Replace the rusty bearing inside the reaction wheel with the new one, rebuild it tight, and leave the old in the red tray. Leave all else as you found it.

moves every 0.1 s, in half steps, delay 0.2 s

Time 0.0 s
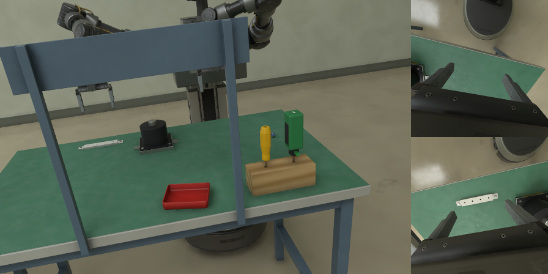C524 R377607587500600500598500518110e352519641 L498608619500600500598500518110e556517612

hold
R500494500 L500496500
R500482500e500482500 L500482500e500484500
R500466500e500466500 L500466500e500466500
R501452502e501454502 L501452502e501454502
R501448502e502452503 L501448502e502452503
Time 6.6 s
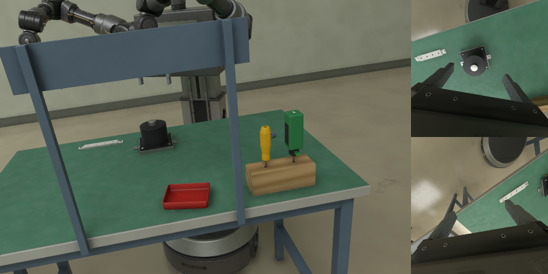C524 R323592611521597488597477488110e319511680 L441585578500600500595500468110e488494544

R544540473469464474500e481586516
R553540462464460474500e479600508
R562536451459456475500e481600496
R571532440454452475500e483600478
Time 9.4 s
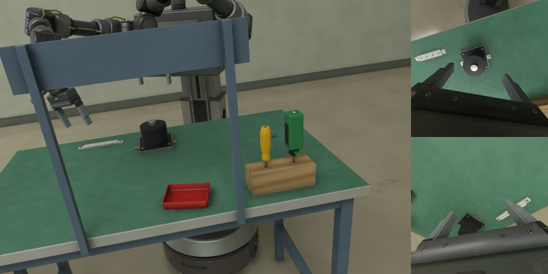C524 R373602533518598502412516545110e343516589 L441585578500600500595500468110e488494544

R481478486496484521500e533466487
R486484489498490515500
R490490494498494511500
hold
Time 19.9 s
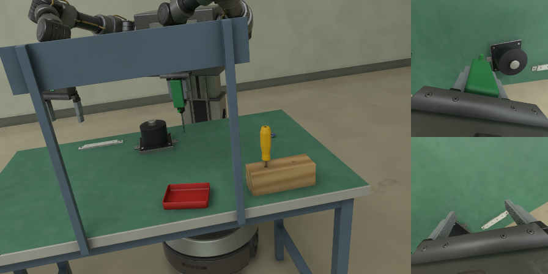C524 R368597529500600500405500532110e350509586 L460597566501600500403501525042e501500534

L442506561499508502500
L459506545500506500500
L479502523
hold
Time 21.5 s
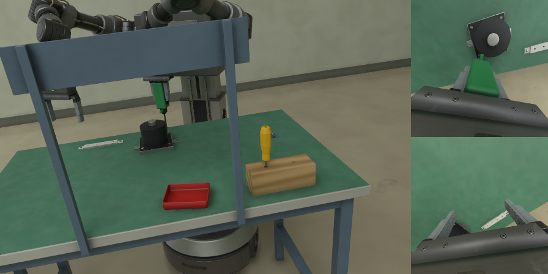C524 R368597529500600500405500532110e350509586 L444604581500600500405500532042e481504542

hold
L500510500502500501500
hold
hold
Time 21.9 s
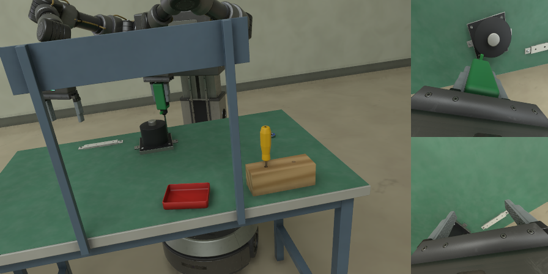C524 R368597530500600500405500532110e350509586 L445604581500600499405500532042e481504542

L500512500
hold
hold
hold
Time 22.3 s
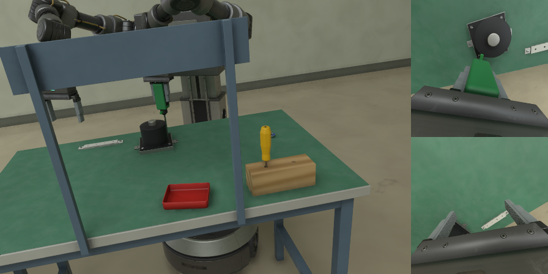C524 R368597530500600500405500532110e350509586 L444604581500600499405500532042e481504542

hold
hold
hold
hold
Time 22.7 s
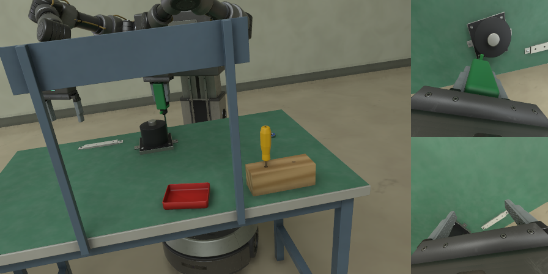C524 R368597530500600500405500532110e350509586 L444604581500600500405500532042e481504542

L500514500
hold
hold
hold
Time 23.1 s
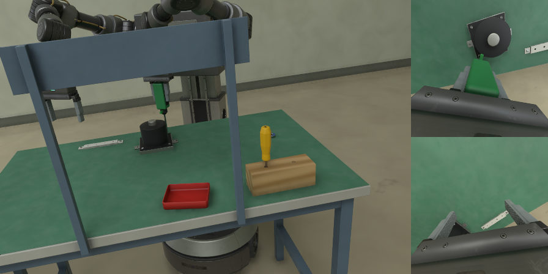C524 R368597530500600500405500532110e350509586 L444603581500600499405500532042e481504542

hold
hold
hold
L500516500
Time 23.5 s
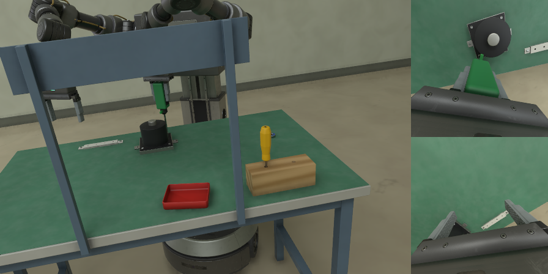C524 R368597530500600500405500532110e350509586 L444603581500600499405500532042e481504542

hold
L500516500
hold
L500516500
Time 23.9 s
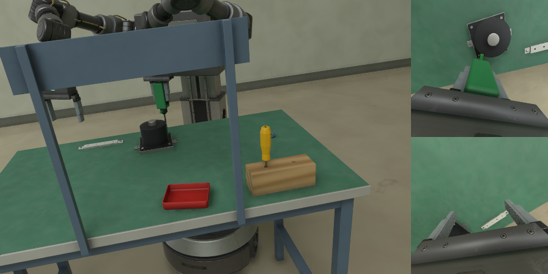C524 R368597530500600500405500532110e350509586 L444603581500600499405500532042e481504542

hold
hold
hold
hold
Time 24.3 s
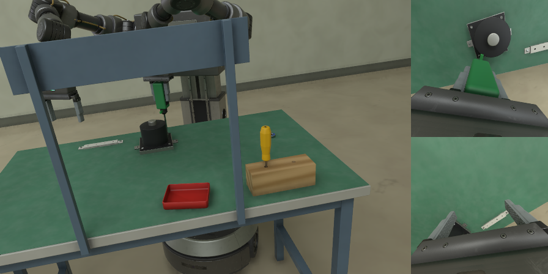C524 R368597530500600500405500532110e350509586 L444603581500600500405500532042e481504542

L500512500
L500510500
hold
hold
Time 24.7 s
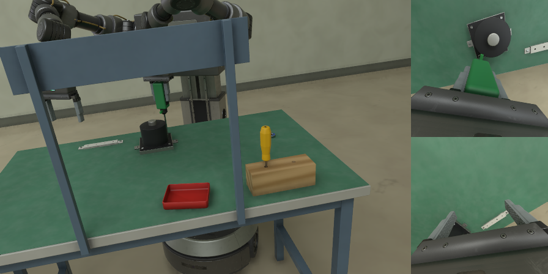C524 R368597530500600500405500532110e350509586 L444603581500600499405500532042e481504542

hold
hold
hold
hold
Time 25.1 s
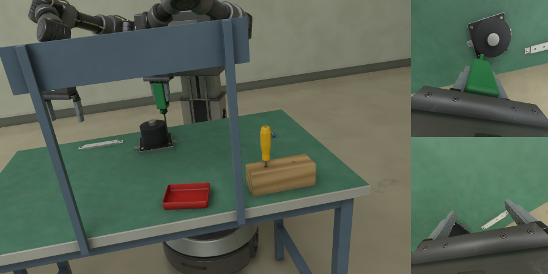C524 R368597530500600500405500532110e350509586 L444603581500600500405500532042e481504542

L500492500
L496476502
L478466513
L456468522
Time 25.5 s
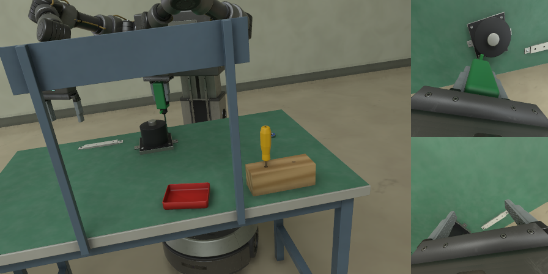C524 R368597529500600500405500532110e350509586 L444602581500600500405500532042e482503542

L430478519e457486540
L413490505e453494539
L411500481
L422508462
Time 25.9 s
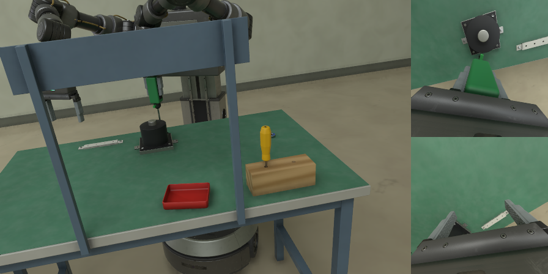C524 R368597530500600500405500532110e350509586 L434597584500600500405500532042e475500549

L448518462
L474524473
L491524488
L498522496
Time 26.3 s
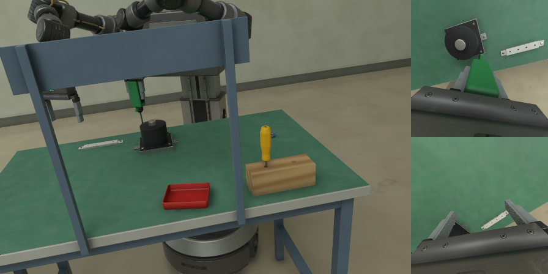C524 R368597529500600500405500532110e350509586 L419600578500600500405500532042e469504551

L500520500
L502520501
hold
hold
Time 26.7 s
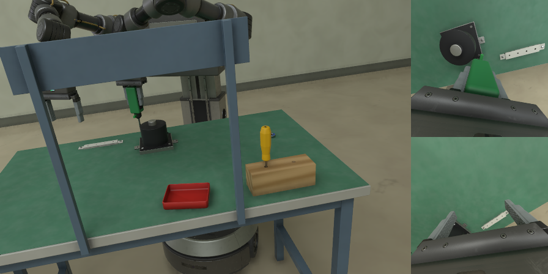C524 R368597530500600500405500532110e350509586 L419604577500600499405501532042e468506551

L500514500
hold
hold
hold
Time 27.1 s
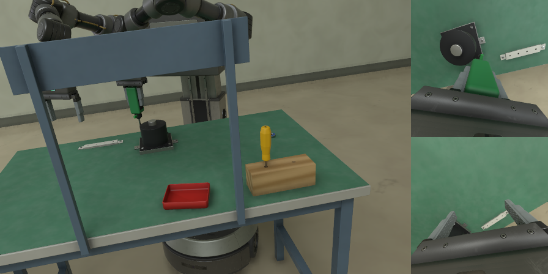C524 R368597530500600500405500532110e350509586 L419604577500600499405500532042e468506551

L500514500
L500512500
hold
hold
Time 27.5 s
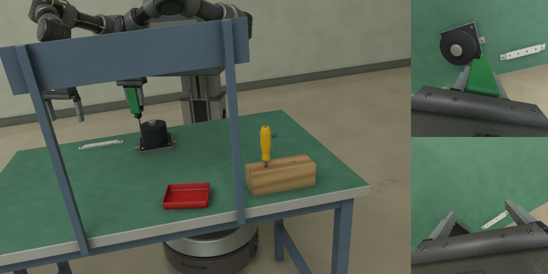C524 R368597530500600500405500532110e350509586 L419604577500600499405500532042e468506551

hold
hold
hold
hold
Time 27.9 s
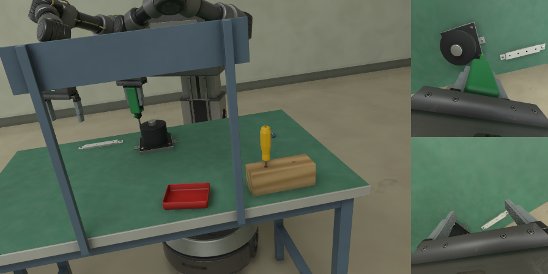C524 R368597530500600500405500532110e350509586 L419604577500600499405500532042e468506551

hold
hold
L499514502
hold
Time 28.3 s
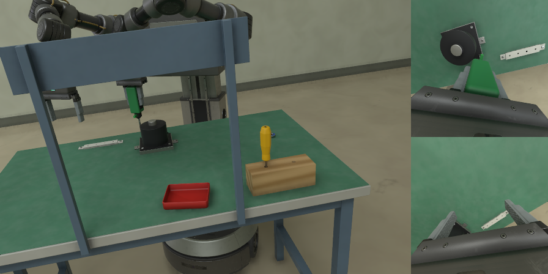C524 R368597530500600500405500532110e350509586 L419603577500600499405500532042e468506551

hold
L500514500
hold
hold
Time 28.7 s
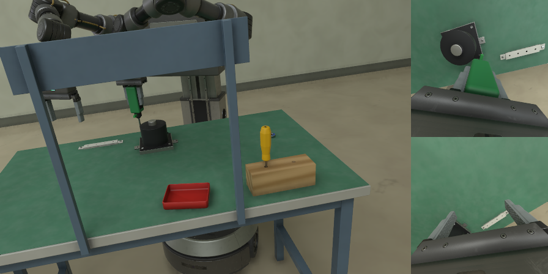C524 R368597530500600500405500532110e350509586 L419603577500600499405501532042e468506551

hold
hold
hold
hold
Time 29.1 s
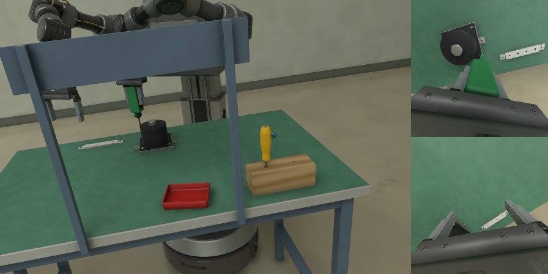C524 R368597530500600500405500532110e350509586 L419603577500600499405500532042e468506551

hold
hold
hold
L500512500
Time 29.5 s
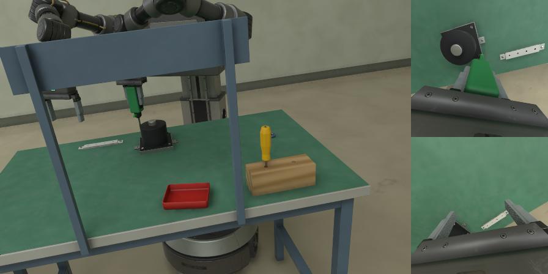C524 R368597530500600500405500532110e350509586 L419603577500600499405500532042e468506551

L500498500
L499480497
L490466482
L482464461
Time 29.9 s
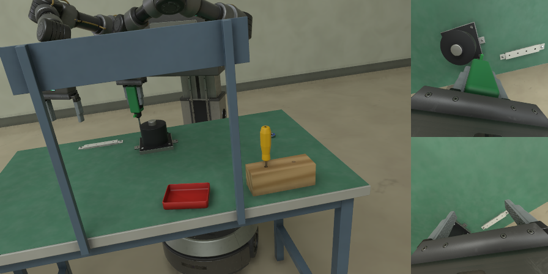C524 R368597530500600500405500532110e350509586 L419603577500600500405500532042e469505551

L484476434
L495488413
L517500407
L538510418e541500467
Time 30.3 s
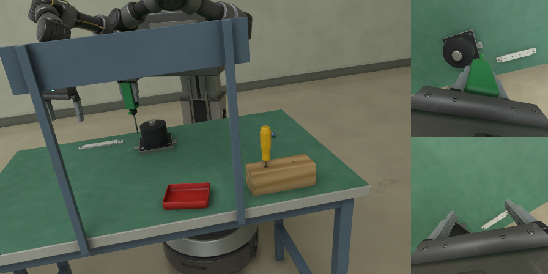C524 R368597530500600500405500532110e350509586 L416597567500600500405500532042e472503549

L540518445
L530522474
L514524492
L504522498
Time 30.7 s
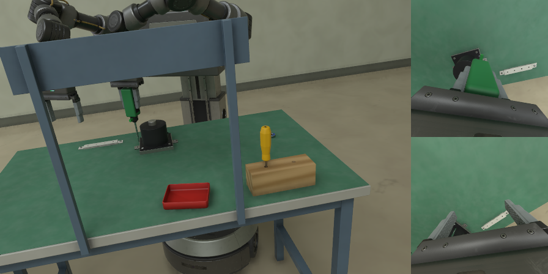C524 R368597529500600500405500532110e350509586 L422600552500600500405500532042e479505543

L500520500
L500518500
L499512502
hold
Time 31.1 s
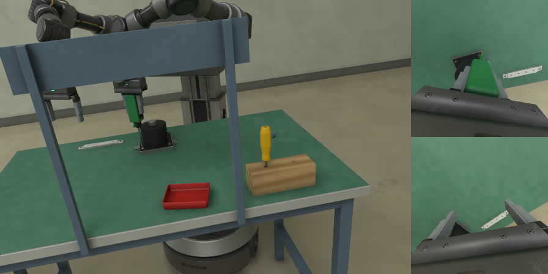C524 R368597529500600500405500532110e350509586 L423604551500600500405500532042e478507542

hold
hold
hold
hold
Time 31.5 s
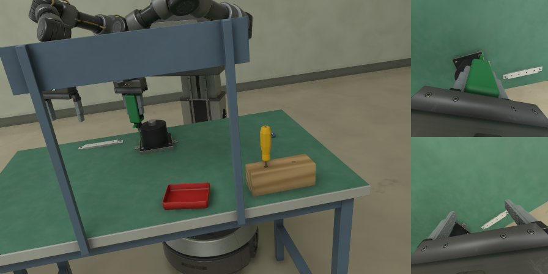C524 R368597530500600500405500532110e350509586 L423604551500600500405500532042e478507542

hold
hold
hold
hold
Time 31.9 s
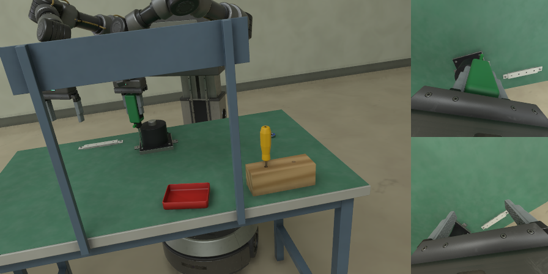C524 R368597530500600500405500532110e350509586 L423604551500600500405500532042e478507542

hold
hold
L500514500
hold
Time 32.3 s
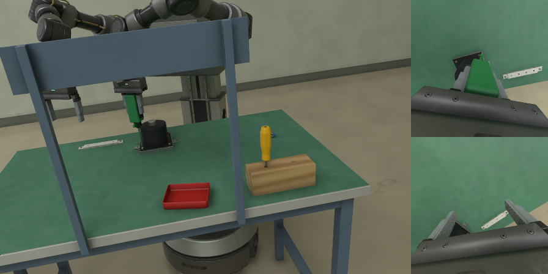C524 R368597530500600500405500532110e350509586 L423604551500600500405500532042e478507542

hold
L499514502
hold
hold
